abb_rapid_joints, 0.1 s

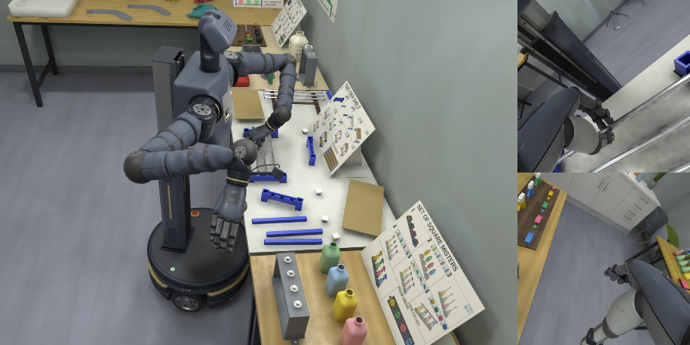R joints 77 108 -55 109 -118 111 -94, 285 -645 343, 0 0 -100, -10 -100 0, 96, tips 15 -12 123, 21 106 124, 4 106 125, -13 107 122, -28 104 102. L joints 77 47 -110 129 103 -71 -92, 227 152 53, 0 1 -100, 97 23 0, 7, tips 15 -35 125, 24 -58 126, 7 -57 125, -10 -41 60, -21 -40 55. Torso joints 651. Base. Camera 418 -1441 1222, -8 77 -63, 98 16 8
T_ROB_R: MoveAbsJ [76.6,108.1,-55.2,109.2,-117.5,111.3,-94.2], vmax, fine, tool0;
T_ROB_R: g_MoveTo 96.0;
T_ROB_R: Set_thumb [15.0,-12.0,123.1];
T_ROB_R: Set_index [21.1,105.7,124.2];
T_ROB_R: Set_middle [4.0,106.3,125.3];
T_ROB_R: Set_ring [-12.5,106.7,121.6];
T_ROB_R: Set_little [-28.1,104.4,102.2];
T_ROB_L: MoveAbsJ [77.4,47.0,-109.9,129.1,102.9,-71.1,-91.6], vmax, fine, tool0;
T_ROB_L: g_MoveTo 7.1;
T_ROB_L: Set_thumb [14.8,-35.3,124.9];
T_ROB_L: Set_index [24.2,-57.7,125.7];
T_ROB_L: Set_middle [6.8,-57.1,125.4];
T_ROB_L: Set_ring [-10.3,-41.2,60.4];
T_ROB_L: Set_little [-21.2,-40.3,55.1];
Set_torso [651.5];
Set_base [0.0,0.0,0.0];

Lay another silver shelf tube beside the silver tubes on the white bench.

T_ROB_L: MoveAbsJ [76.4,46.4,-110.5,128.1,101.8,-70.8,-91.7], vmax, fine, tool0;
T_ROB_L: g_MoveTo 0.0;
T_ROB_L: Set_thumb [15.8,-41.3,122.9];
T_ROB_L: Set_index [23.5,-55.3,124.4];
T_ROB_L: Set_middle [6.3,-54.3,124.6];
T_ROB_L: Set_ring [-10.5,-41.4,60.3];
T_ROB_L: Set_little [-20.6,-40.3,55.0];
